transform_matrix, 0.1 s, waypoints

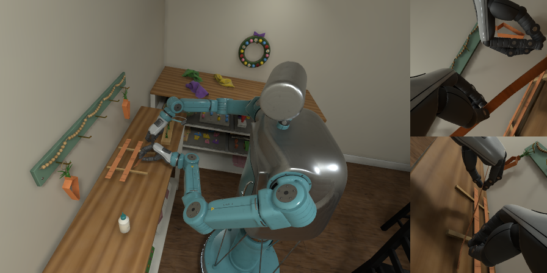R 595 -249 59, 27 -7 -96, 50 86 8, 0, tips 14 39 123, 21 48 125, 4 49 125. L 597 -102 85, 82 12 -56, -56 33 -76, 0, tips 15 -40 124, 21 -52 125, 4 -52 125. Base. Camera 366 619 825, -3 -79 -62, -99 -7 14
right matrix: -0.824 0.498 0.272 0.595 0.499 0.864 -0.070 -0.249 -0.269 0.078 -0.960 0.059; gripper: 0.000; thumb: 0.014 0.039 0.123; index: 0.021 0.048 0.125; middle: 0.004 0.049 0.125
left matrix: -0.091 -0.563 0.822 0.597 -0.938 0.327 0.120 -0.102 -0.336 -0.759 -0.557 0.085; gripper: 0.000; thumb: 0.015 -0.040 0.124; index: 0.021 -0.052 0.125; middle: 0.004 -0.052 0.125
base: 0.000 0.000 0.000

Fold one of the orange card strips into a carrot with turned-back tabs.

right matrix: -0.839 0.476 0.264 0.585 0.500 0.865 0.028 -0.257 -0.215 0.155 -0.964 0.082; thumb: 0.014 0.043 0.123; index: 0.022 0.050 0.125; middle: 0.004 0.050 0.125
left matrix: -0.091 -0.563 0.822 0.583 -0.937 0.327 0.120 -0.096 -0.336 -0.759 -0.557 0.113; thumb: 0.020 -0.078 0.102; index: 0.019 -0.030 0.111; middle: 0.005 -0.039 0.117
